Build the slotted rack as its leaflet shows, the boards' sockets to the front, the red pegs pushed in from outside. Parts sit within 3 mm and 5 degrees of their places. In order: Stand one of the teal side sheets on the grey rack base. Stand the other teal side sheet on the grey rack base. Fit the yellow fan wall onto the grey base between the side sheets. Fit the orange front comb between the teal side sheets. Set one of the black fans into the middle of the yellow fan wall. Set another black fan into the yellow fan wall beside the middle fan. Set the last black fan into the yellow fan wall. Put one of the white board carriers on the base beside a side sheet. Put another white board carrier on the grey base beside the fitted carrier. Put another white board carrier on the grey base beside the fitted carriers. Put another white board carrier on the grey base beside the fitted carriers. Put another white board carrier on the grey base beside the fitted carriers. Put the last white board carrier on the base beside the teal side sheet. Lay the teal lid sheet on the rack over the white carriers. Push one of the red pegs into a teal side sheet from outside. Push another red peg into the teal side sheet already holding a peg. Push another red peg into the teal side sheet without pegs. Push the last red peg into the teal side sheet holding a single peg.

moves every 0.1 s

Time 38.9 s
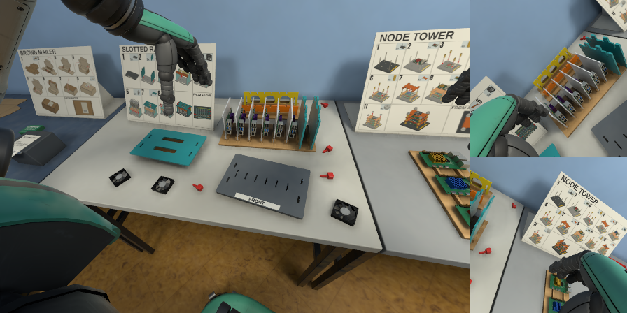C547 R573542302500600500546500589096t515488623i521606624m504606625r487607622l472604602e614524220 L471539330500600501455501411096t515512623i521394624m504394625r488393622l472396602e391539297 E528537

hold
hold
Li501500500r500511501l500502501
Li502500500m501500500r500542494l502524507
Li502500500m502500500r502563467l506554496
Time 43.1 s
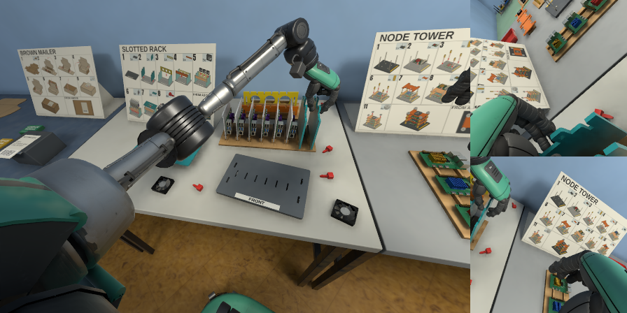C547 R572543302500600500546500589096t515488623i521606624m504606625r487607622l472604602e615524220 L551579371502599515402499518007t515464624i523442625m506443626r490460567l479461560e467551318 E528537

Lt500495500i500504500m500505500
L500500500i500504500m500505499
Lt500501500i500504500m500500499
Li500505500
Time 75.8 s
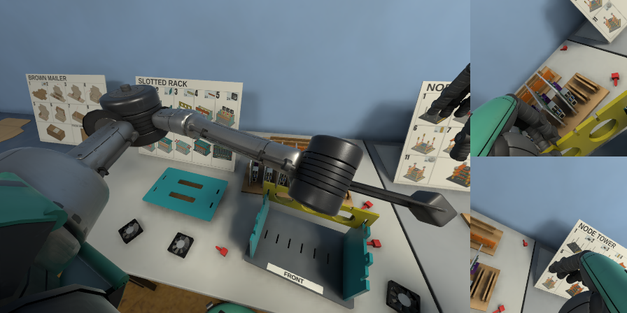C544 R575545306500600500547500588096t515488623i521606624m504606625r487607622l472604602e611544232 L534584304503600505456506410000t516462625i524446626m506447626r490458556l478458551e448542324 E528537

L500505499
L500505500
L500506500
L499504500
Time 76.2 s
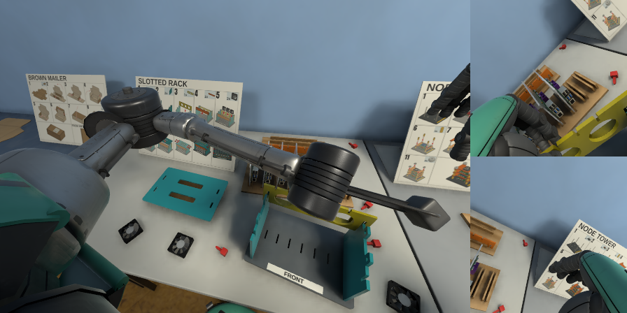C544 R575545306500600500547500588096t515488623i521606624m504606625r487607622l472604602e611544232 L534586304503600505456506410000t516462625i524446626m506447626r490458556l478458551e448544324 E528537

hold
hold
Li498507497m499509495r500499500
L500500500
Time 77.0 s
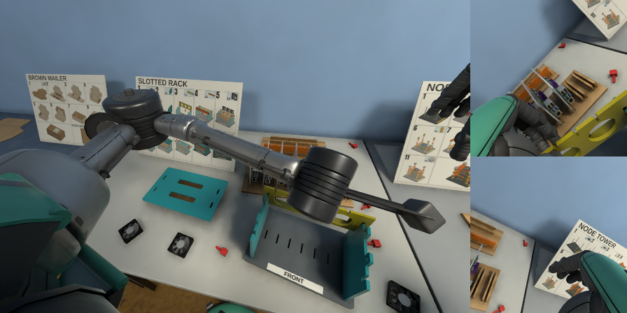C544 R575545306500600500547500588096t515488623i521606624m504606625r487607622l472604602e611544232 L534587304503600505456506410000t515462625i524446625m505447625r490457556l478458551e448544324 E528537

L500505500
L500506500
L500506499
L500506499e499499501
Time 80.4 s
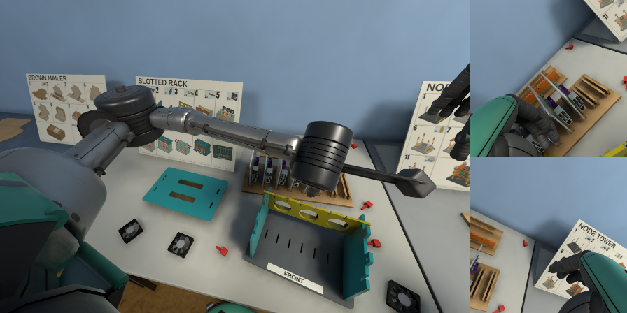C544 R575545306500600500547500588096t515488623i521606624m504606625r487607622l472604602e611544232 L535584314503600504460505409016t515469625i523438626m506438626r490459566l479461559e446542324 E528537

L509495564498494501500e493492500
L509498566498494501500e498496500
L509498566499493501500e504498500
L509499566499493500500e510498501
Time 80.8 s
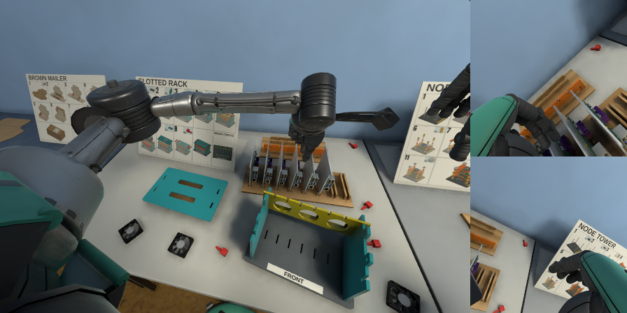C544 R575545306500600500547500588096t515488623i521606624m504606625r487607622l472604602e611544232 L539582341500600501468501405016t515469625i524438626m506438626r490459566l479461559e445540324 E528537

L510500566500493500500e515498500
L510505565500494501500e521501500
L509513560500494501500e523504498
L506529548500495500500e521511498
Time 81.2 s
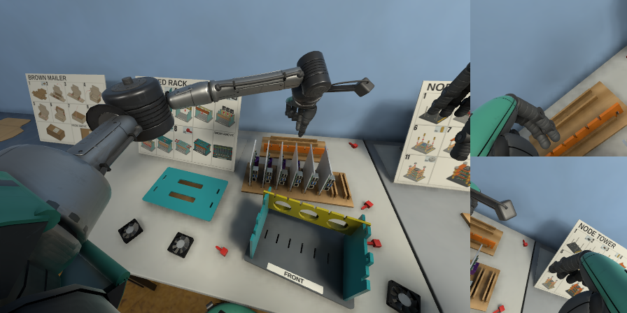C544 R575545306500600500547500588096t515488623i521606624m504606625r487607622l472604602e611544232 L542584367499600499477499403016t515469625i524438626m506438626r490459566l479461559e453540324 E528537

L505539533500497500500e515515496
L502543517e510517497
L501536506501499500500
L500527500
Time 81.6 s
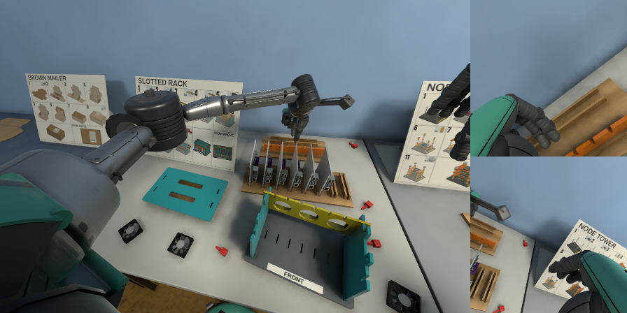C544 R575545306500600500547500588096t515488623i521606624m504606625r487607622l472604602e611544232 L543599376498600498480498402016t515469625i524438626m506438626r490459566l479461559e458546323 E528537

L500517499
L500508499
hold
hold
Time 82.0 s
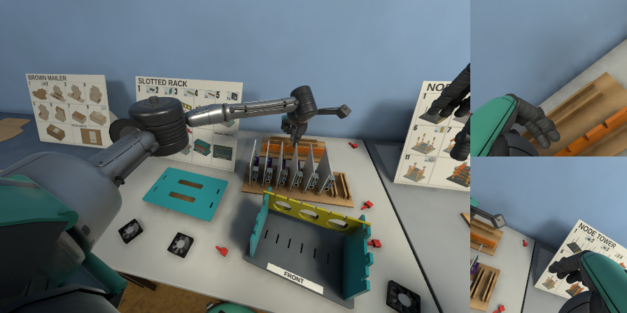C544 R575545306500600500547500588096t515488623i521606624m504606625r487607622l472604602e611544232 L543604376499600499480499402016t515469625i524438626m506438626r490459566l479461559e458548323 E528537

L501507500
L501515500500500499500
L501518499
L500514499t500495500i500503500m500504500
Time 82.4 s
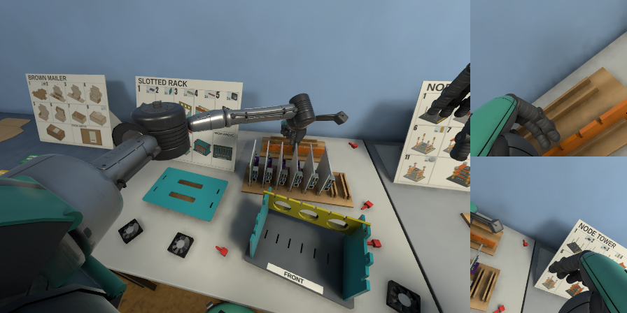C544 R575545306500600500547500588096t515488623i521606624m504606625r487607622l472604602e611544232 L543609376499600499480499402016t515469625i524438626m506438626r490459566l479461559e459550322 E528537

L500508500t500493500i500505500m500506500
L500504500t500493500i500506500m500506500
Lt500493500i500506500m500506500
Lt500494499i500506499m500506499
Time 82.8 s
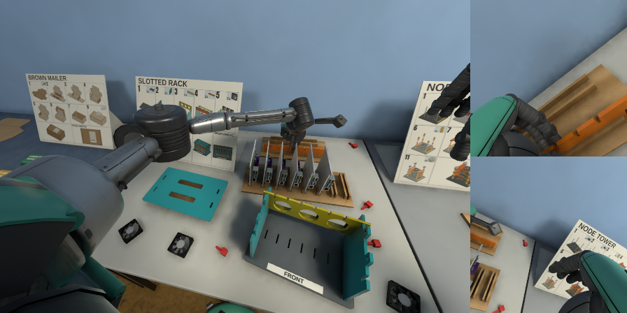C544 R575545306500600500547500588096t515488623i521606624m504606625r487607622l472604602e611544232 L543611376499600499480499402002t515462626i524444626m507445626r490459566l479461559e459551322 E528537

Lt500496499i500502500m500502499
Lt501491497i499503499m499504498r500500499l500500499
Lt501486495i498505498m499506497r500500497l500500497
Lt501484494i498507497m499507496
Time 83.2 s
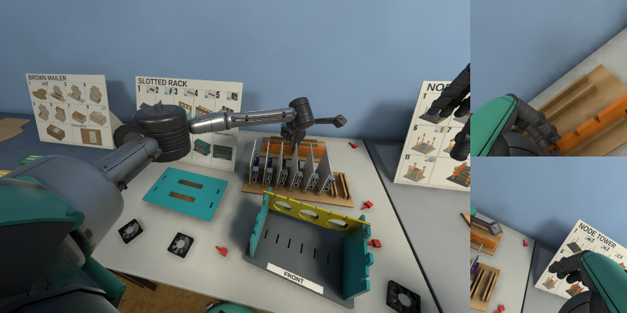C544 R575545306500600500547500588096t515488623i521606624m504606625r487607622l472604602e611544232 L543611376499600499480499402000t515460625i524445626m506445626r491459564l479461557e459551322 E528537

Lr500500497l501500497
Lt502486495r499500497
L500498500l501499498
L500488500r500500497l500500498
L500474500501500501500
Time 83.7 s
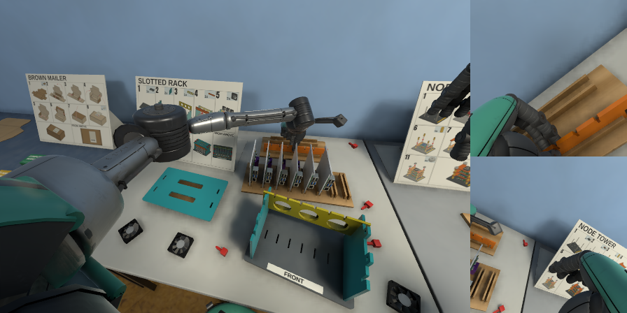C544 R575545306500600500547500588096t515488623i521606624m504606625r487607622l472604602e611544232 L543610376499600499480499402000t515460625i524445626m506445626r490460561l479460554e459551322 E528537

L500455500r500499497l500500498e498478504
L500441498e497472505
L500434489500501500500e494472504
L501439476500503500500r500499498l500499499e492476503
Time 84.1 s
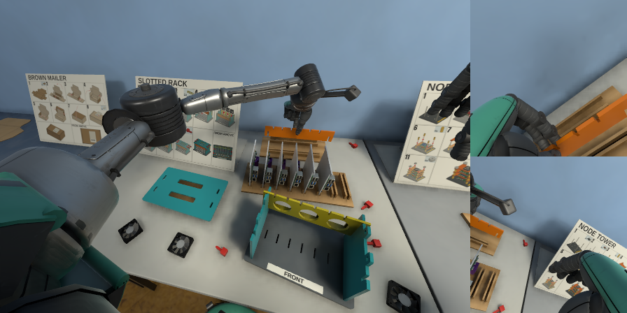C544 R575545306500600500547500588096t515488623i521606624m504606625r487607622l472604602e611544232 L543588374499600500480500402000t515460625i524445626m506445626r490459558l479460553e457541324 E528537

L502453457501505500500e488481502
L502470442501507500500e487489502
L503484434501508500500t501486495r499499499l500499499e490495501
L503492435500508500500e495498500
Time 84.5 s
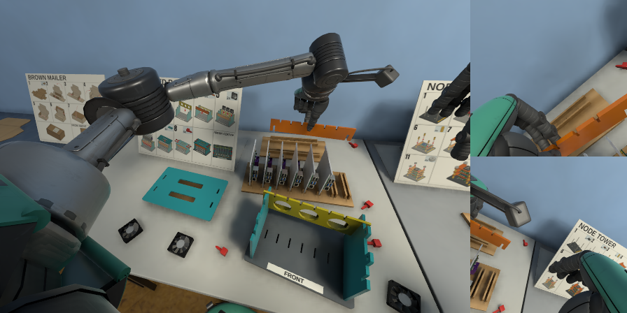C544 R575545306500600500547500588096t515488623i521606624m504606625r487607622l472604602e611544232 L544574354500600502471502404000t515460625i524445626m506445626r490458556l478459551e452536324 E528537

L503496443500507500500e499499500
L502498453500506500500e502500500
L502498466500505500500e503500500
L502498478
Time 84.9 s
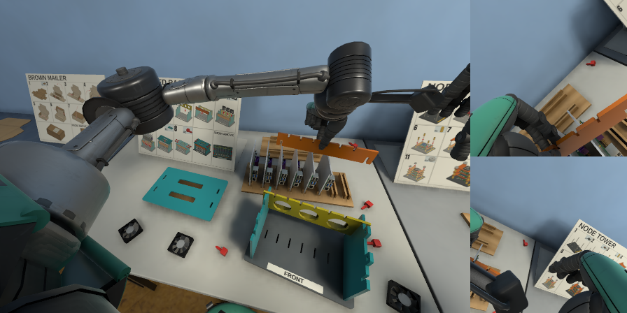C544 R575545306500600500547500588096t515488623i521606624m504606625r487607622l472604602e611544232 L546572334500600504463503407000t515460625i524445626m506445626r489457556l478458551e452535324 E528537

L501499489
L500500495
hold
hold
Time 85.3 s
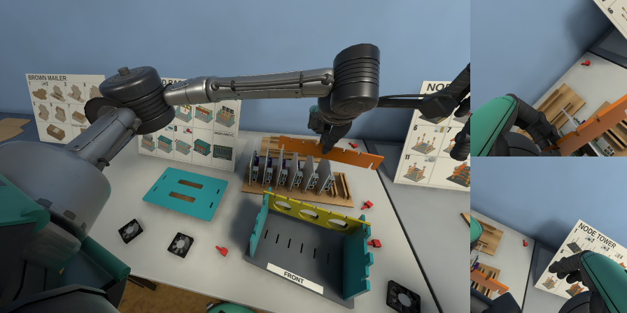C544 R575545306500600500547500588096t515488623i521606624m504606625r487607622l472604602e611544232 L546572331500600503462503408000t515460625i524445626m506445626r489457556l478458551e453535324 E528537

B500500501
B495499510
B486498527
B477495546
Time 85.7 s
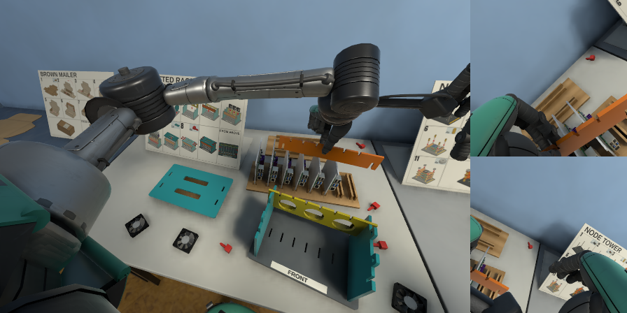C544 R575545306500600500547500588096t515488623i521606624m504606625r487607622l472604602e611544230 L546573331500600502462502407000t515460625i524445626m506445626r489457556l478458551e454535325 E528537

B471494558
B468493563
B469494561
B475494552
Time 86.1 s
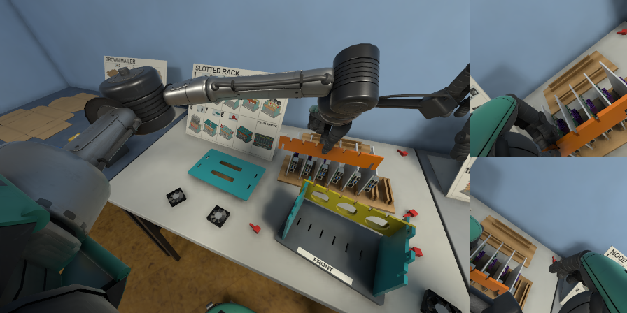C544 R575545306500600501547499588096t515488623i521606624m504606625r487607622l472604602e613544232 L546572331500600503462503408000t515460625i524445626m506445626r489457556l478458551e456536327 E528537

B483496536
B492498516
hold
hold
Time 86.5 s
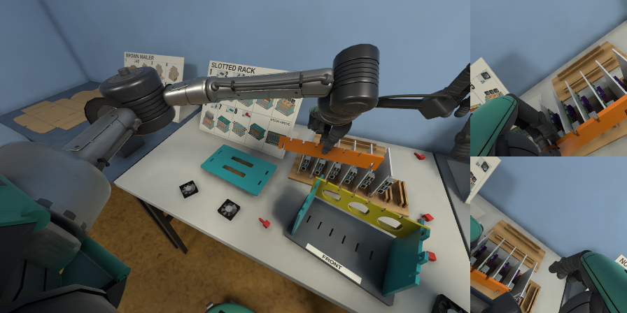C544 R575545306500600500547500588096t515488623i521606624m504606625r487607622l472604602e611544232 L546572331500600503462503408000t515460625i524445626m506445626r489457556l478458551e453536324 E528537

hold
hold
hold
hold
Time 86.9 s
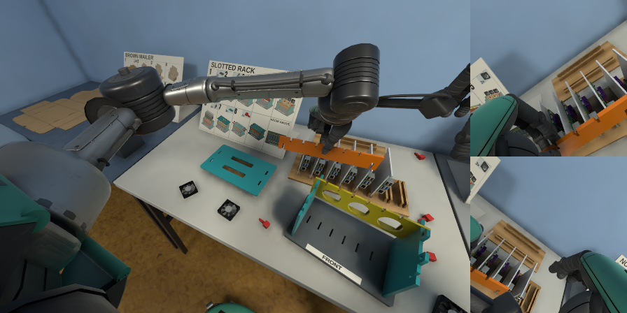C544 R575545306500600500547500588096t515488623i521606624m504606625r487607622l472604602e611544232 L546572331500600503462503408000t515460625i524445626m506445626r489457556l478458551e453535324 E528537

hold
hold
L492500491500501500500
L483500479500502500500
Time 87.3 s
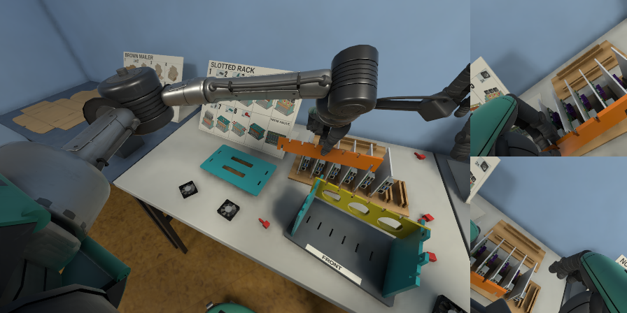C544 R575545306500600500547500588096t515488623i521606624m504606625r487607622l472604602e611544232 L544573329500600503461503408000t515460625i524445626m506445626r489457556l478458551e452536324 E528537

L472500465501504499500
L467500454501506499500e477500500
L475501443501508500500e492499500
L491502437500508500500e515499500
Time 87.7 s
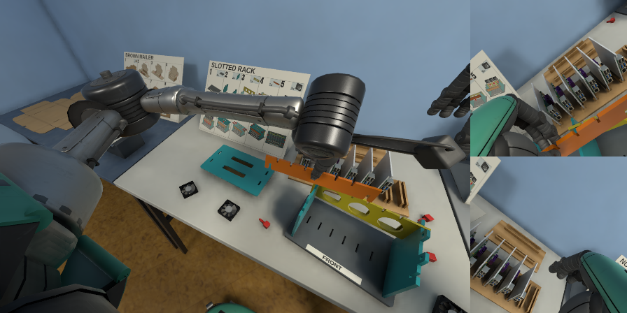C544 R575545306500600500547500588096t515488623i521606624m504606625r487607622l472604602e612544232 L534573309502600505453505412000t515460625i524445626m506445626r489457556l478458551e446536324 E528537

L515503440500508500500e542500498
L532503448500507500500e555491494
L535506460501505501500e553486491
L528511470501504500500e539491491
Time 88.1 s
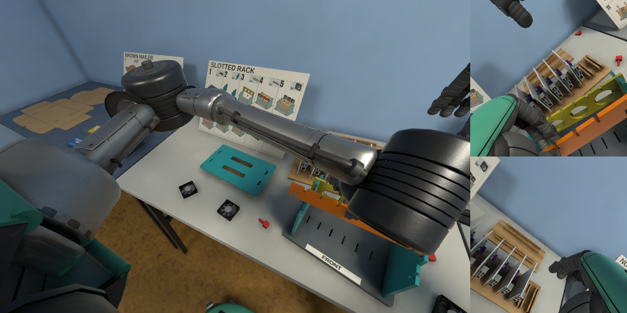C544 R575545306500600500547500588096t515488623i521606624m504606625r487607622l472604602e611544232 L545575290502600506446506416000t515460625i524445626m506445626r489457556l478458551e463533323 E528537

L516515483e522501494
L506515493
L501509499
hold
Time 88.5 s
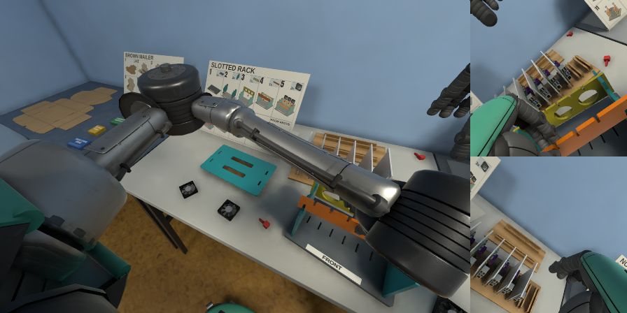C544 R575545306500600500547500588096t515488623i521606624m504606625r487607622l472604602e611544232 L548580287503600506445506417000t515460625i524445626m506445626r489457556l478458551e470534321 E528537

hold
hold
hold
L499501500498503500500
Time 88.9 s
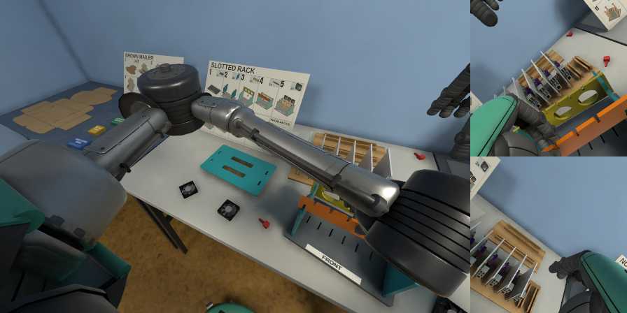C544 R575545306500600500547500588096t515488623i521606624m504606625r487607622l472604602e611544232 L548580287503600506444506417000t515460625i524445626m506445626r489457556l478458551e470534321 E528537

L498503500497506501500
L498504500497506501500
L498503500497505500500
L499502499498503500500i498508497
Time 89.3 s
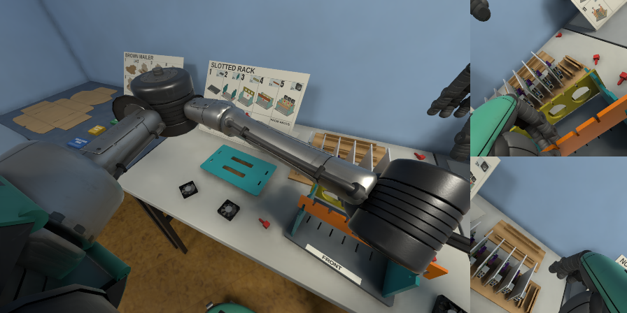C544 R575545306500600500547500588096t515488623i521606624m504606625r487607622l472604602e611544232 L548582287503600501438502422000t515460625i524445626m506445626r489457556l478458551e466536322 E528537

hold
hold
hold
L500500500
L500501501
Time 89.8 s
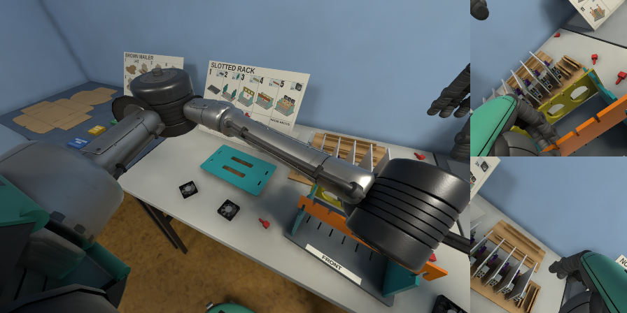C544 R575545306500600500547500588096t515488623i521606624m504606625r487607622l472604602e611544232 L548582287502600501438502422000t515460625i524445626m506445626r489457556l478458551e466536322 E528537

L500503501
L500504500
L500505500
L500505500
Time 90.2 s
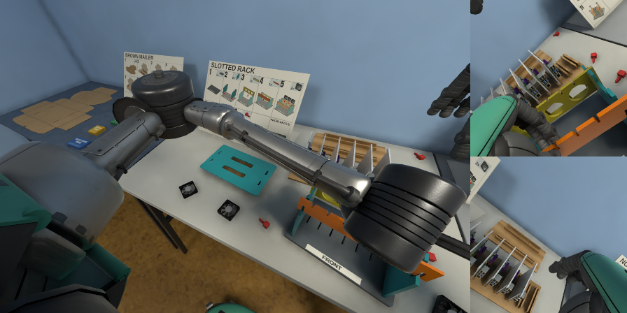C544 R575545306500600500547500588096t515488623i521606624m504606625r487607622l472604602e611544232 L548584287502600501438502422000t515460625i524445626m506445626r489457556l478458551e466537322 E528537

L499505500
L499505500
L500506500
L500505500
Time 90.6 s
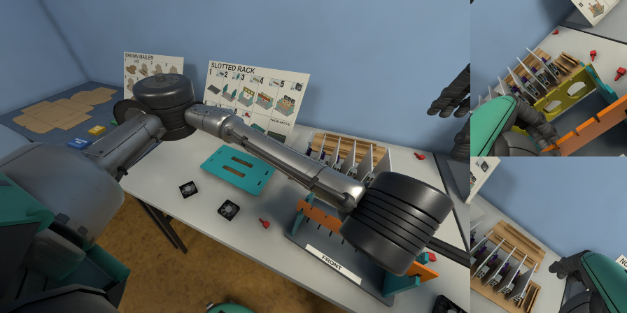C544 R575545306500600500547500588096t515488623i521606624m504606625r487607622l472604602e611544232 L548586287502600501438502422000t515460625i524445626m506445626r489457556l478458551e465538322 E528537

hold
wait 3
L500501499
L501503499
L500504499
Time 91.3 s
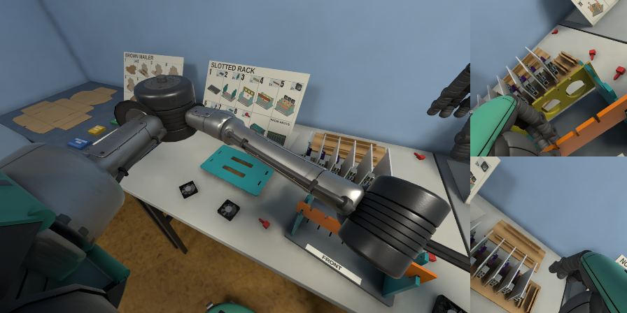C544 R575545306500600500547500588096t515488623i521606624m504606625r487607622l472604602e611544232 L548587287502600501438502422000t515460625i524445626m506445626r489457556l478458551e466539322 E528537

L500505500
L500506500
L500506500
L500505500
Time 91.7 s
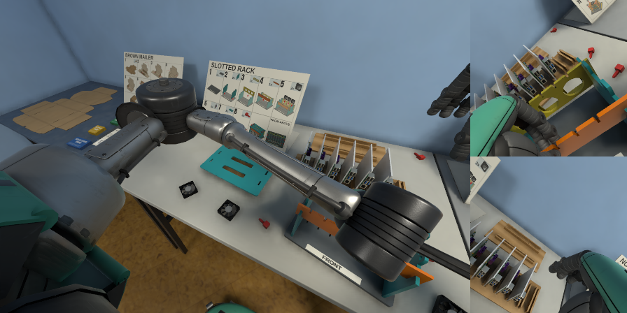C544 R575545306500600500547500588096t515488623i521606624m504606625r487607622l472604602e611544232 L548590287502600501438502422000t515460625i524445626m506445626r489457556l478458551e466540322 E528537

L500505500
L499506500
L499506500
L499505500
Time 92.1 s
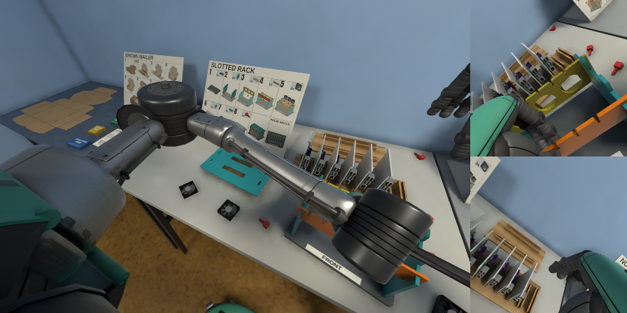C544 R575545306500600500547500588096t515488623i521606624m504606625r487607622l472604602e611544232 L548592287502600501438502422000t515460625i524445626m506445626r489457556l478458551e465541322 E528537

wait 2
L500500499t501488496i499507497m500506497
Lt500495498i499503499m500503499
Lt500501500i500499500m499500500
L500500500t500501500m500499500
Lt500501500i500498500m500498500
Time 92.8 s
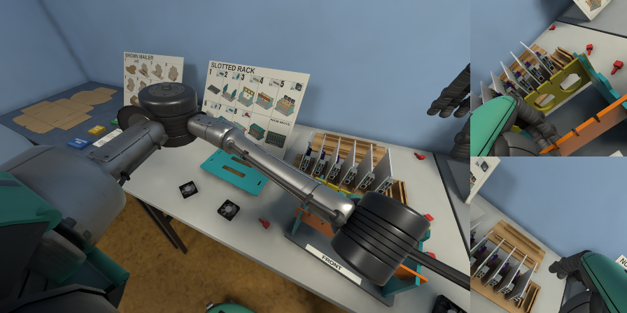C544 R575545306500600500547500588096t515488623i521606624m504606625r487607622l472604602e611544232 L548593287502600501438502422004t515462625i524444626m506444626r489457556l478458551e466542322 E528537

Lt500502500i500498500m500498500
Lt500504500i500496500m500496500
Lt500506500i500496500m500495500r500500503l501502504
Lm500497500r500501504l500501503
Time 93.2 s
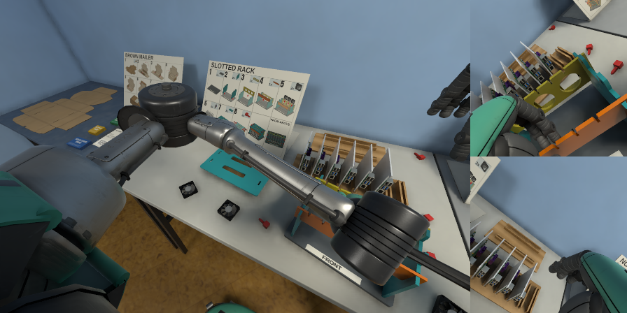C544 R575545306500600500547500588096t515488623i521606624m504606625r487607622l472604602e611544232 L548593287502600501438502422013t514467625i524439626m506439626r489458558l478460553e466542322 E528537

Lt501502500r501502507l501502505
Ll500500503
Lr500499503l500500503
Lr500500502l500500502
Lr500500502
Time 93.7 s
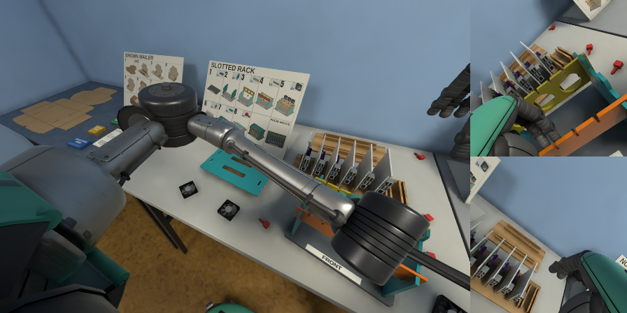C544 R575545306500600500547500588096t515488623i521606624m504606625r487607622l472604602e611544232 L548593287502600501438502422015t515468625i524439626m506438626r490459564l478460558e466542322 E528537

Ll501500501
Lr500501501l501500501
L500492500e500493501
L500482500l500501501e500488501
L500478500
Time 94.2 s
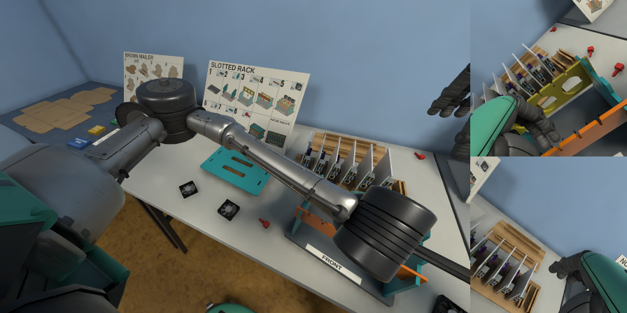C544 R575545306500600500547500588096t515488623i521606624m504606625r487607622l472604602e611544232 L548590287502600501438502422015t515468625i524439626m506438626r490460566l479461559e466539322 E528537

L500480500
L500487499
hold
hold
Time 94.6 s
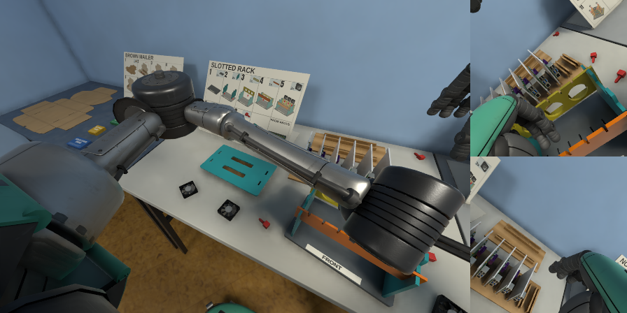C544 R575545306500600500547500588096t515488623i521606624m504606625r487607622l472604602e611544232 L548584287502600501438502422015t515468625i524439626m506438626r490460566l478461559e466537322 E528537

hold
Li500499500m500500499
Lt500507501i500491502m500505495
Lt499521502i498476503m499516481
Lt499535500i495465500m499517466
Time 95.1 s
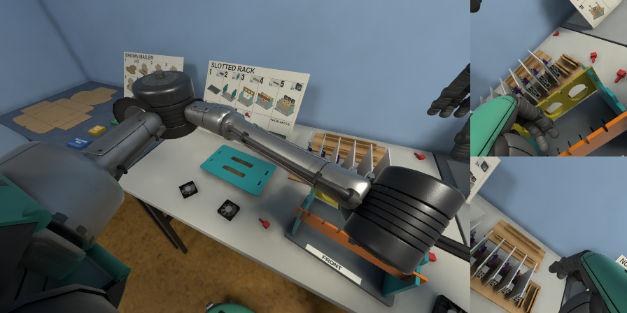C544 R575545306500600500547500588096t515488623i521606624m504606625r487607622l472604602e611544232 L548584287502600501438502422025t515476626i523427628m506447618r490460566l478461559e466537322 E528537

Lt500535497i492468496m500511462
Lt501524496i494481495m501503473
hold
Lm501500495
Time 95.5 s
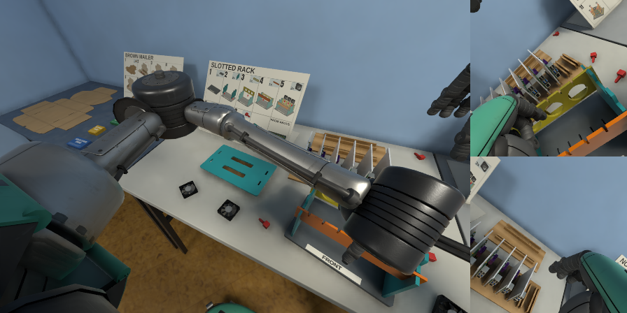C544 R575545306500600500547500588096t515488623i521606624m504606625r487607622l472604602e611544232 L548584287502600501438502422069t515511623i516398625m506458578r490460566l478461559e466537322 E528537

Lm500499496
L498497501t500497501i499504500
L494488503499501499500t500491501i499509500
L485480509497502498500t500489501i500509500
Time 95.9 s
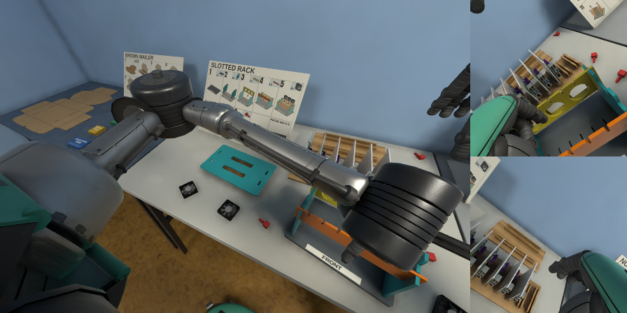C544 R575545306500600500547500588096t515488623i521606624m504606625r487607622l472604602e611544232 L547583287503600500437502422063t515508624i515404627m506457574r490460566l478461559e464536323 E528537

L468479519494503496500t500488500i500506499
L452482529492505493500t500488500i500508499e410501504
L442485535490506492500t500495500i500504500e392503490
L439486536489506492500t500494500i500504500e386503472
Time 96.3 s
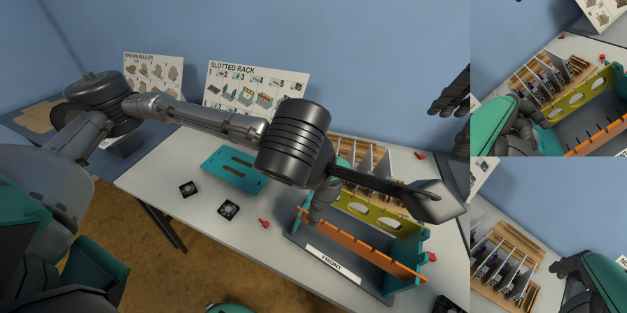C544 R575545306500600500547500588096t515488623i521606624m504606625r487607622l472604602e611544232 L530575297511599490433500426044t515494624i515414625m506457574r490460566l478461559e432536323 E528537

L439489537489506492500t500497500i500503500e392500453
L439493537490506492500t499500500i500500499
L439500537490505491500t500499500i500501500
L439508537489505492500t500494500i500506500m500500499r500500499l500499499
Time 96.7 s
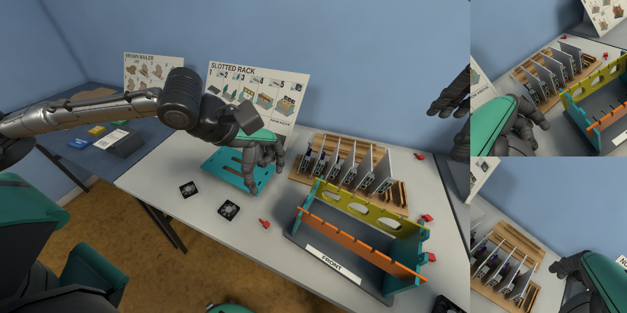C544 R575545306500600500547500588096t515488623i521606624m504606625r487607622l472604602e611544232 L506572311521595475426498433041t515492624i515415625m506457574r490460566l478461559e393536300 E528537

L440516537490505492500t500498500i500501500m501500500r500500501l501500500
L442524536490506492500i500499500m500500501r500500501
L445532534491506492500m500500501l500500501e485499472
L448537532492505493500
